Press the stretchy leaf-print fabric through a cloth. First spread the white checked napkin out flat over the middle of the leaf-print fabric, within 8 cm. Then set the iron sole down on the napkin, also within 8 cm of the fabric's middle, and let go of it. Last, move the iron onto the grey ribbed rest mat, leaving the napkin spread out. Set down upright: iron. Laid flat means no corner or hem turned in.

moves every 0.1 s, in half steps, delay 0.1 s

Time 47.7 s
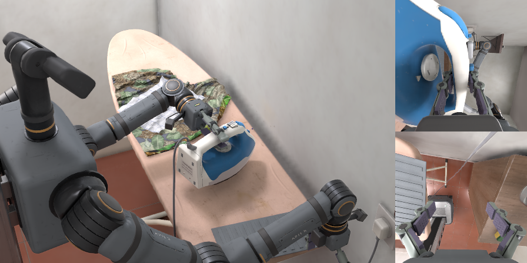C540 R574821511500600500549500413106e502787481 L511797604562514423510401490025e406801605

L440494636500468500500
L440494636500468500500
L440494636500468500500
L440492636501466499500
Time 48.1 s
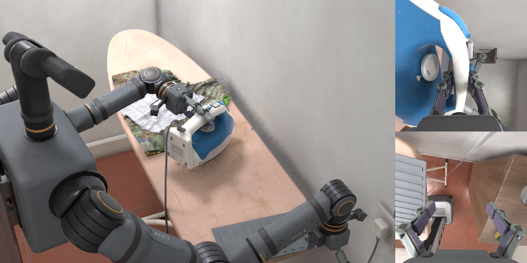C540 R574821511500600500549500413106e502787481 L501797626574514434512401492025e392794615

L439494638501466499500
L437492636500466500500
L437494636500468500500
L439492638501466501500
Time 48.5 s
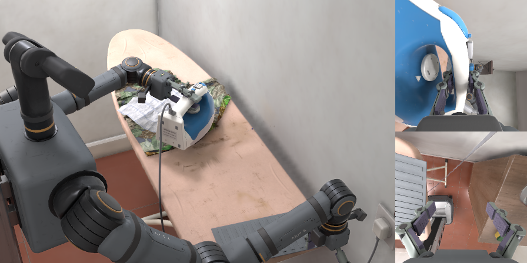C540 R574821511500600500549500413106e502787481 L492797649585513449512401495025e383787622

L439494638503468500500
L439496635501468501500
L442502627500470500500
L448508612500470500500
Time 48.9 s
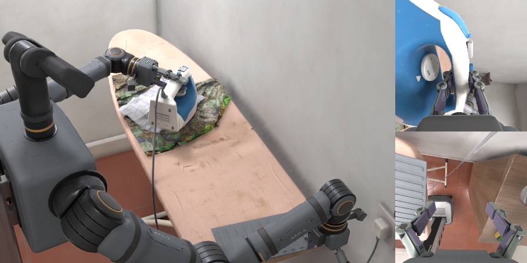C540 R574821511500600500549500413106e502787481 L482797671592514464514401497025e381781626

L455520594501472499500
L464526577503476500500
L472530555501482501500
L483528534
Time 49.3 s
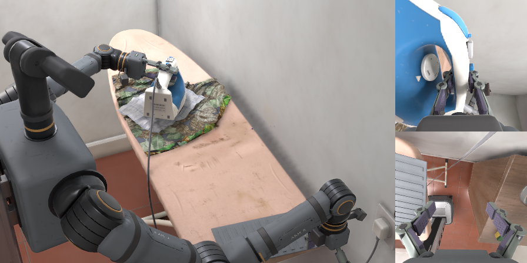C540 R574821511500600500549500413106e502787481 L475802687597513477513401498025e384780627

L490526515500494500500
L494526506500496500520
hold
hold
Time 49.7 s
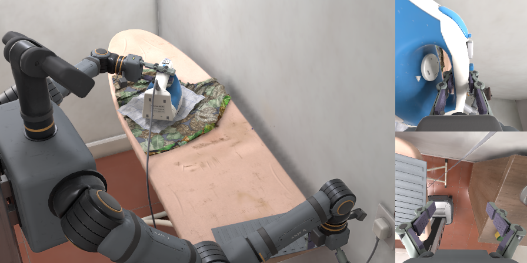C540 R574821511500600500549500413106e502787481 L474807690597513481513401499028e388780627

L497500497
L497502497501500501500
hold
hold
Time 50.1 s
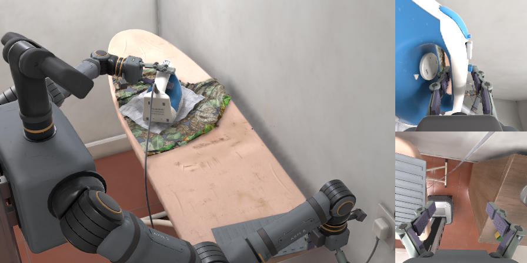C540 R574821511500600500549500413106e502787481 L474808690597514481514401499046e388780627

hold
hold
hold
hold
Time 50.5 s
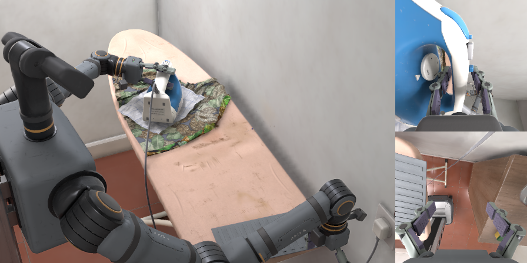C540 R574820511500600500549500413106e502787481 L474808690597514481514401499046e388780627

L500496494
hold
L499494493
hold
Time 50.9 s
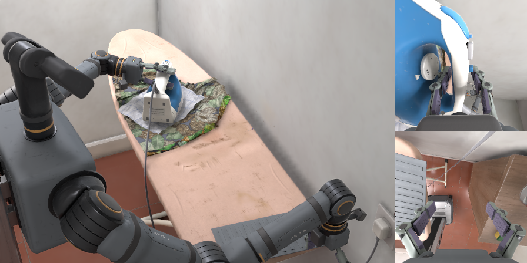C540 R574821511500600500549500413106e502787481 L474808690597514481514401499046e388780627

hold
hold
hold
hold
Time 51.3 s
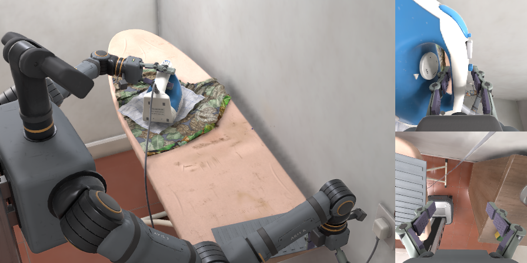C540 R574821511500600500549500413106e502787481 L474808690597514481514401499046e387780627

hold
hold
hold
hold
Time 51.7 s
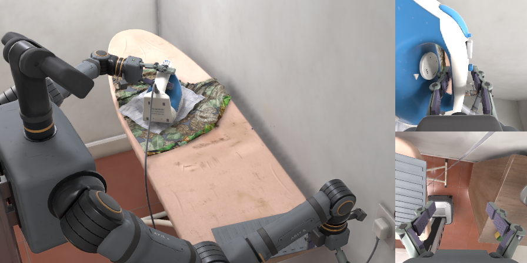C540 R574821511500600500549500413106e502787481 L474808690597514481514401499046e387780627

hold
hold
hold
hold
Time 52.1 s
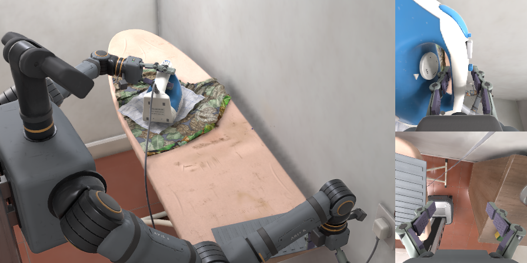C540 R574821511500600500549500413106e502787481 L474808690597514481514401499046e387780627

hold
hold
L483496497
L466494497
L446492496
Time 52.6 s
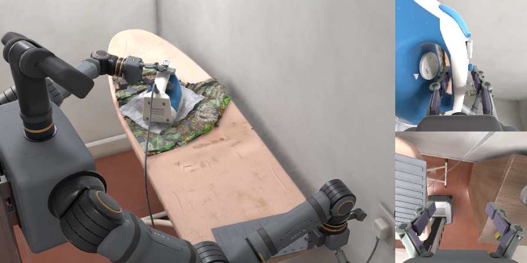C540 R574821511500600500549500413106e502787481 L473808690597514481514401499046e385780627

L436490495
L424488496
L415486496
L418486496
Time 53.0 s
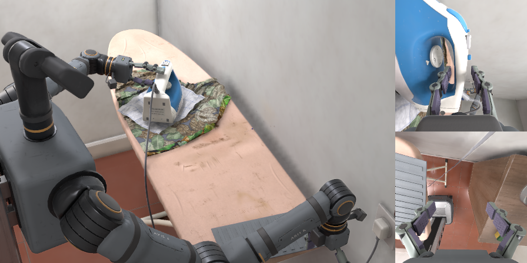C540 R574820511500600500549500413106e502787481 L462807690597514481514401499046e375777627

L432486496
L458490497
hold
L494496494
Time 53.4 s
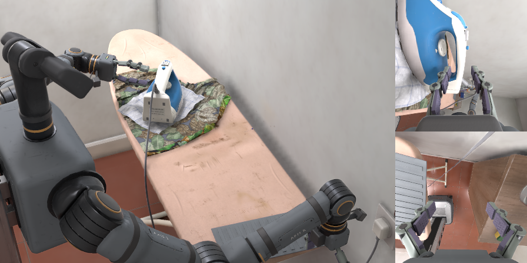C540 R574820511500600500549500413106e502787481 L452805690597514481514401499046e369773627

hold
hold
hold
L514500506
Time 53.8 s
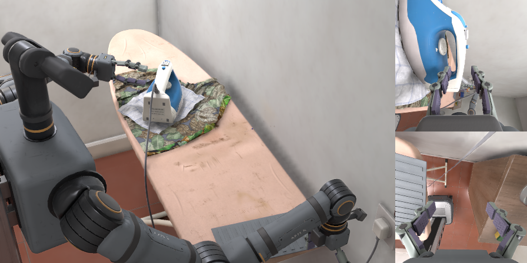C540 R574820511500600500549500413106e502787481 L452805690597514481514401499046e369773627

L532502513
L558506513
L572508508
L579508498
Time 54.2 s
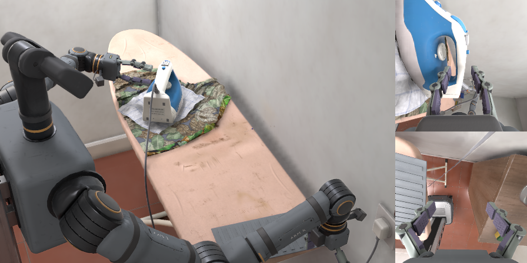C540 R574821511500600500549500413106e502787481 L459806692597513481514401499046e379777628

L575506491
L567506485
L554504487
L537502489
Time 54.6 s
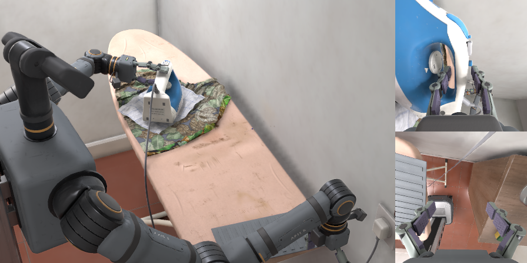C540 R574821511500600500549500413106e502787481 L471808691597514481514401499046e387780628

hold
hold
L499496496500500500460
L496496496500500500460
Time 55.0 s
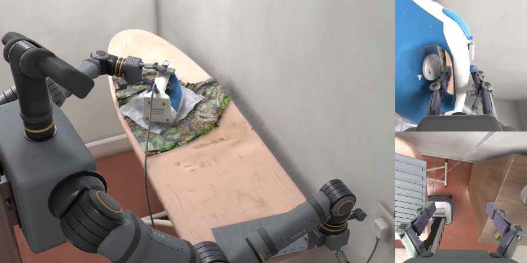C540 R574821511500600500549500413106e502787481 L473808690597514481514401499046e389780628

L497496497500500500460
L497496497500500500460
L499498496500500500469
L499496496
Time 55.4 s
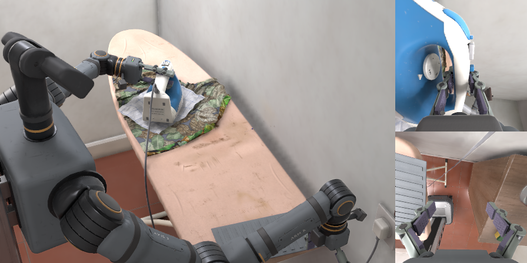C540 R574821511500600500549500413106e502787481 L473808690597513481514401499026e389780628

hold
hold
L499482496
L499464496
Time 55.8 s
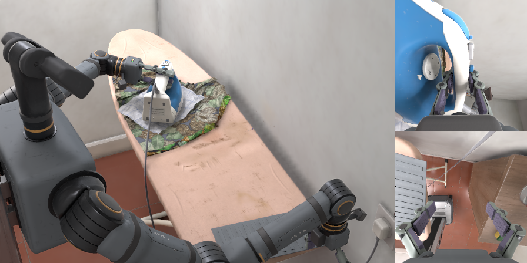C540 R574821511500600500549500413106e502787481 L473808690597513481513401499025e388780627

L500442492
L504424482
L515430452501508499500
L528448420501518499500
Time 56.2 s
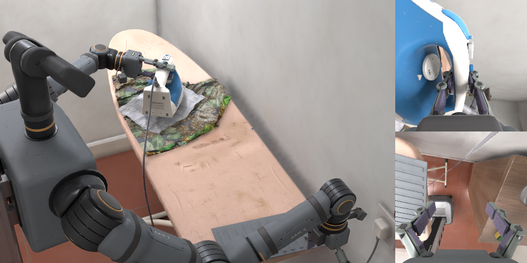C540 R574820511500600500549500413106e502787481 L474800689597514481514401499025e381778628

L544470390500526500500
L553484373500530500500
L557490364500532500500
L557492358501534499500
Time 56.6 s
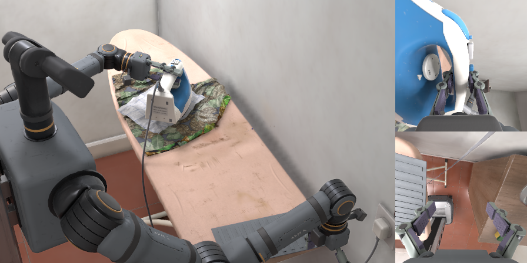C540 R574821511500600500549500413106e502787481 L483797670593514466514401498025e379781625

L556492356501534499500
L556492356503534500500
L558492359503532500500
L558492359503532500500
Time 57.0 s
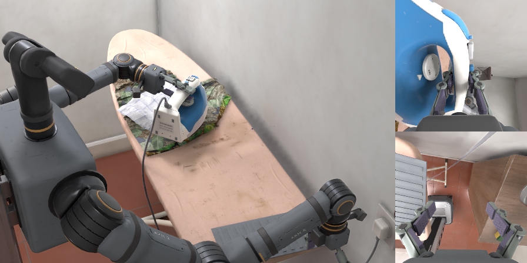C540 R574821511500600500549500413106e502787481 L492797647585514449513401495025e383788621

L558492359500532500500
L558492359500532500500
L558490359500532500500
L558490359501532499500
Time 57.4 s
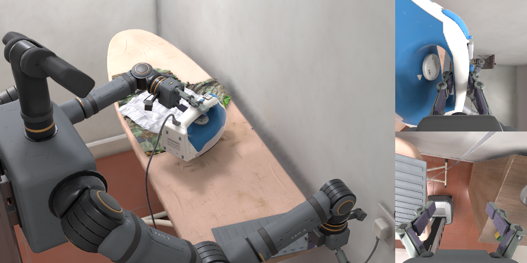C540 R574821511500600500549500413106e502787481 L502797625574514435512401493025e394796614

L558490359501532499500
L558492359501532499500
L558492359503532500500
L558492359501532501500
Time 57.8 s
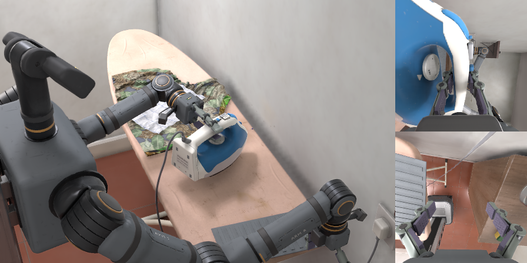C540 R574821511500600500549500413106e502787481 L512797602561513422510401491025e409802602

L558492359500532500500
L558492359500532500500
L558490359501532499500
L558490359501532499500
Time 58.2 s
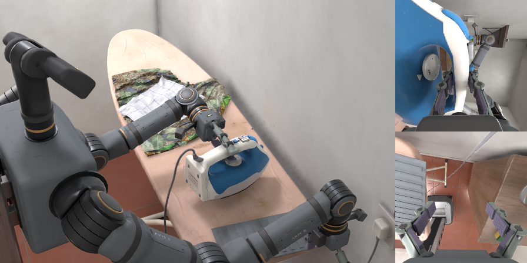C540 R575821511500600500549500413106e502787481 L522797580546513412508401489025e425802589

L557492361501532499500
L556494362501532501500
L551498369501530501500
L547506379503528500500
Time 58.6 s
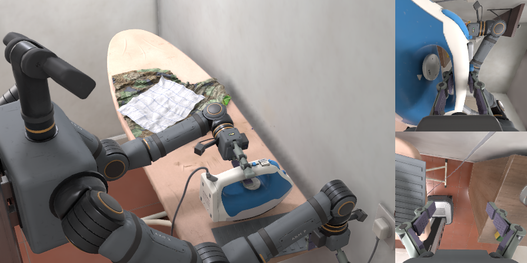C540 R575821510500600500549500413106e502787481 L532797558530513405506401488025e440796578

L540516397501524499500
L532524416501522499500
L519528439503516500500
L509526461503510500500
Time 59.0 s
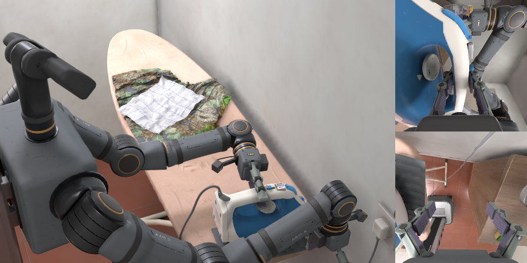C540 R575821510500600500549500413106e502787481 L538802543517513402504401488025e450786575

L500526480
L497524489501502501520
L496516496
hold
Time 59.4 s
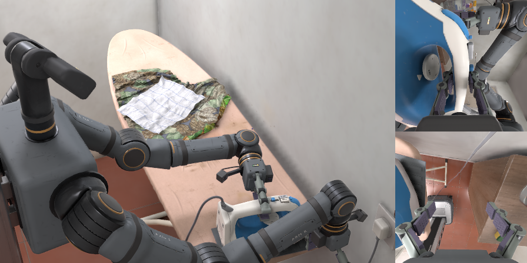C540 R575821510500600500549500413106e502787481 L539807540515513402504401487028e453783575

hold
hold
L494500500500500500500
hold
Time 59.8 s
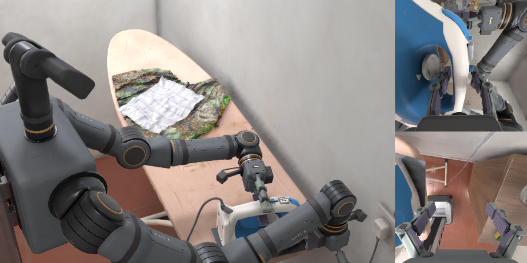C540 R574821510500600500549500413106e502787481 L539807540515514402504401486047e453782575

L494498500
hold
hold
hold
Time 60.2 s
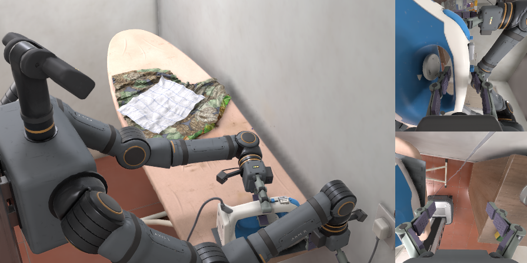C540 R574821510500600500549500413106e502787481 L539807540515514402504401487047e453782575

hold
hold
L493496504
hold
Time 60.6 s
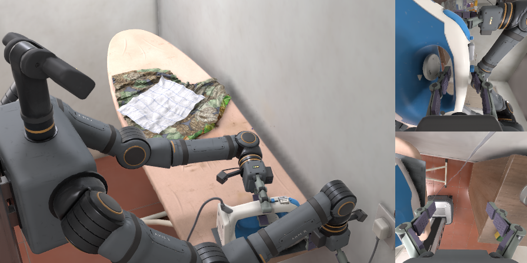C540 R574821510500600500549500413106e502787481 L539807541515514402504401487047e453782575

hold
hold
hold
hold
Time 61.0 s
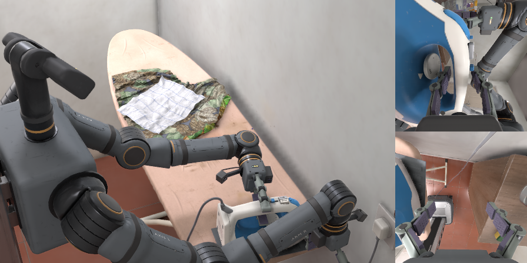C540 R574821510500600500549500413106e502787481 L539807541515514402504401487047e453783576

hold
hold
hold
hold
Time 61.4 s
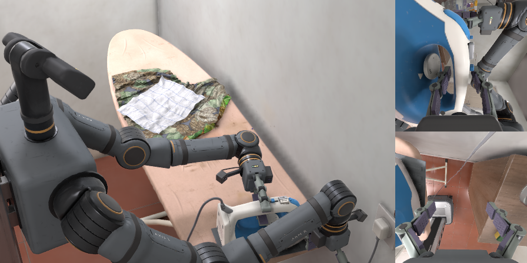C540 R574821510500600500549500413106e502787481 L539807541515514402504401487047e453783576

hold
hold
hold
hold
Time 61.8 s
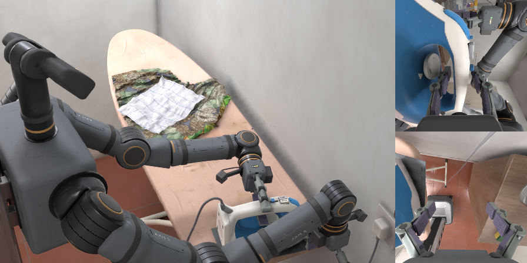C540 R574821510500600500549500413106e502787481 L539807541515514402504401487047e453783576

hold
hold
hold
L490494513
L485492528
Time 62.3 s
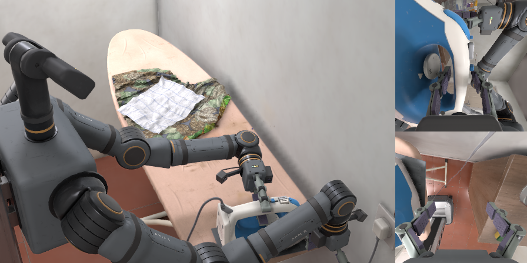C540 R574821510500600500549500413106e502787481 L539807541515514402504401487047e453783576

L478490544
L477488553
L471486562
L469484572
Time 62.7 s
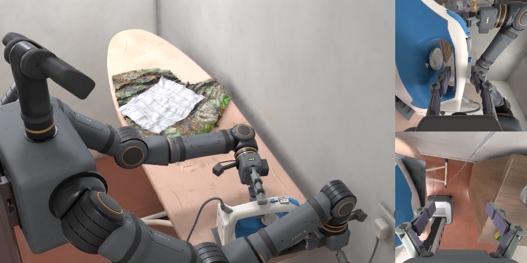C540 R574821510500600500549500413106e502787481 L536806549516514402504401486047e450785579

L464472583
L461458594
L458446600
L459442596
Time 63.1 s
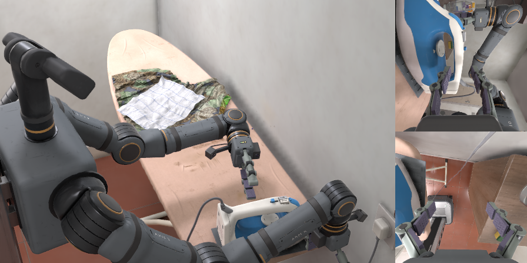C540 R575821510500600500549500413106e502787481 L530800564516514402504401486047e447786586

L465448579499502499500
L475460558
L484476532
hold
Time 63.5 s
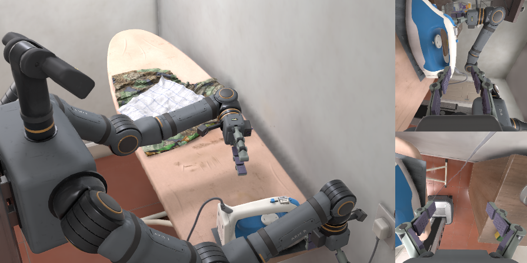C540 R574821510500600500549500413106e502787481 L526794575515514402504401487047e445785592

hold
hold
hold
hold
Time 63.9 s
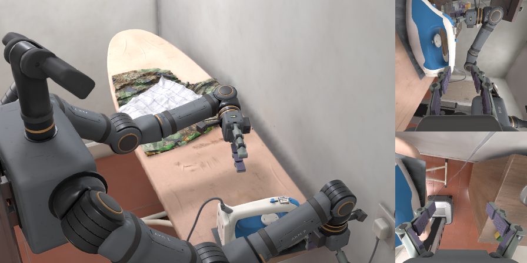C540 R574821510500600500549500413106e502787481 L526793576515514402504401487047e445785593

hold
hold
hold
hold
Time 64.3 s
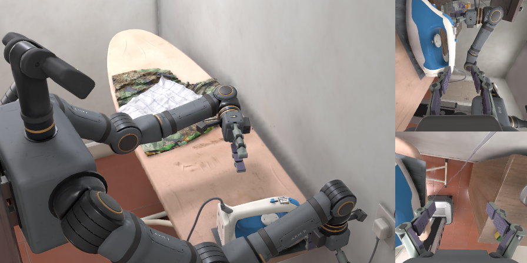C540 R574821510500600500549500413106e502787481 L526793576515514402503401487047e445785593

done
